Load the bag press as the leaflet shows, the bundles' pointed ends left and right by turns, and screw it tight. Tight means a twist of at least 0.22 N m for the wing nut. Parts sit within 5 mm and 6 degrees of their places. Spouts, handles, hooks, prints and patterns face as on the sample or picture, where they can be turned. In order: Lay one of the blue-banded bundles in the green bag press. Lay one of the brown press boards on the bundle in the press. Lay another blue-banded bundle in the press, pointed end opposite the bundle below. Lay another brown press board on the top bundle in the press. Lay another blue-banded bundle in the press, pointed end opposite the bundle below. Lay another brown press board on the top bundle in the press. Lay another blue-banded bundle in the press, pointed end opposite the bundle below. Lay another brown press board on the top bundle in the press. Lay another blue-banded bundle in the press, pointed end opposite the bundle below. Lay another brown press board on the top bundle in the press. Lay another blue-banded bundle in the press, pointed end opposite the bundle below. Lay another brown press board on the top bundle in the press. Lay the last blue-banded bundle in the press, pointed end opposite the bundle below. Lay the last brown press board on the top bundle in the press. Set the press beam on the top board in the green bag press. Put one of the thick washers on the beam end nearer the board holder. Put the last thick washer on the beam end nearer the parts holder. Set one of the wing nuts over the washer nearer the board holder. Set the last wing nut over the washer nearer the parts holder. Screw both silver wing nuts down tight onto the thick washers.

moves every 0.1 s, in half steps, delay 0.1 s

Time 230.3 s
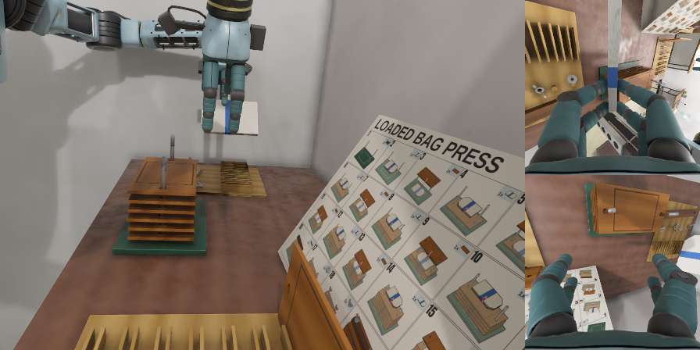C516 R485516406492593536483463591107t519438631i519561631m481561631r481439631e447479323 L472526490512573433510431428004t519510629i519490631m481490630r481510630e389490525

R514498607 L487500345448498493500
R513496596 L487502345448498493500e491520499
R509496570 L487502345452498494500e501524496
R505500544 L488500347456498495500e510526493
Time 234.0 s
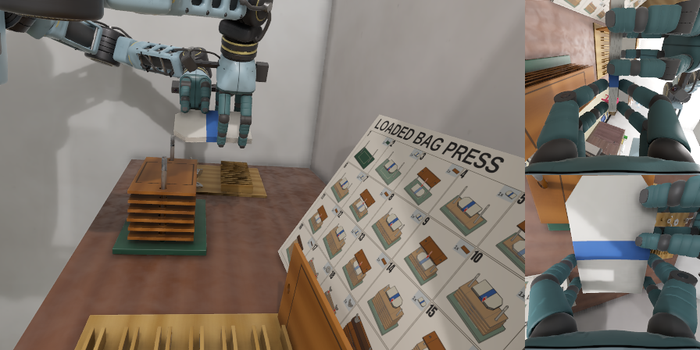C516 R487528430493592538483461591088t519448631i519552631m481552631r481447631e450483344 L469527437517539410506408461020t519518630i519483631m481483631r481518631e392498522

L497502499t500510501i500488500m500487500r500512500
L497500503m500496500
L495496512
R496498499 L492488530
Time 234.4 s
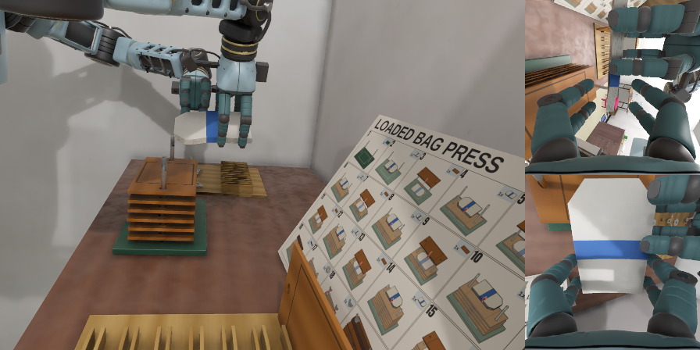C516 R487528430493592538483461591088t519448631i519552631m481552631r481447631e450483344 L469527438517539409506408461049t519533631i519468631m481467631r481533631e392498523

R494498500499498498500 L489478552502500499500
R486498502499490496500 L487472571511502501500
R478498505496476493500 L486474584526506502500
R471498507493464492500 L487478594539510503500
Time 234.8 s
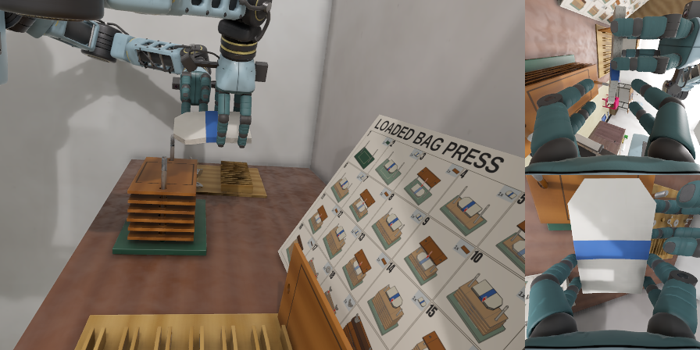C516 R486528431493592538480462590088t519448631i519552631m481552631r481447631e450483345 L468524446516542411506409459049t519533631i519467631m481467631r481533631e387494525

R467498508493456490500e499490523 L488480604545512505500
R464498511493452490500e499490525 L489480612550512505500
R462498512493450490500e498490528 L489480619552512505500
R460498512492450488500e499492530 L489482621552512505500
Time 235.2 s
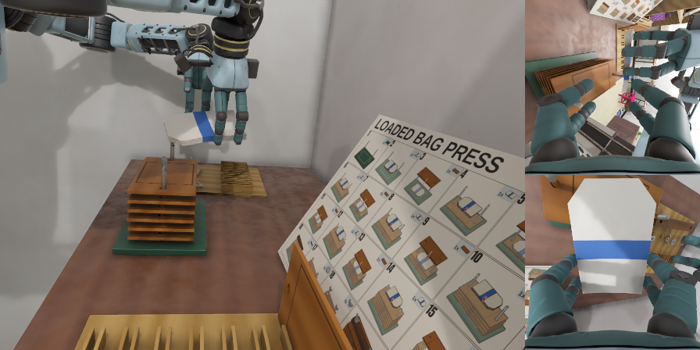C516 R481528432490594532457467584088t519448631i519552631m481552631r481447631e449482348 L466521464510562422505422438049t519533631i519467631m481467631r481533631e386489526

R461498510492450488500e496490528 L489480621552512505500e510486499
R461498510492450488500 L489482619552512507500e516488497
R459498511491450490500 L488482615554512506500e518490497
R459498511490450488500 L489484600550512505500e522492495
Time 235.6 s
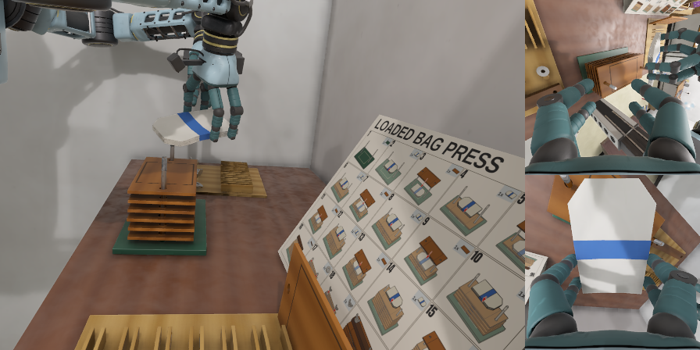C516 R475528435489596524433475570088t519448631i519552631m481552631r481447631e449480352 L464519484504581442502442419049t519533631i519467631m481467631r481533631e387486526

R460498512492450488500 L492488576541510504500e520492496
R462498512492450488500 L494492548530508503500
R460498512493450490500 L496494522
R459500511491450490500
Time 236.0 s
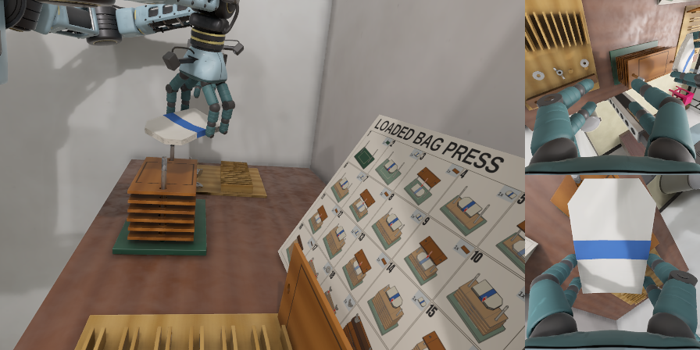C516 R469528437489598516415483549088t519448631i519552631m481552631r481447631e448479356 L463518496500592460498460408049t519533631i519467631m481467631r481533631e389485525

R459506511490450488500
R459516511492450488500
R459532511492450488500
R461546510493450490500
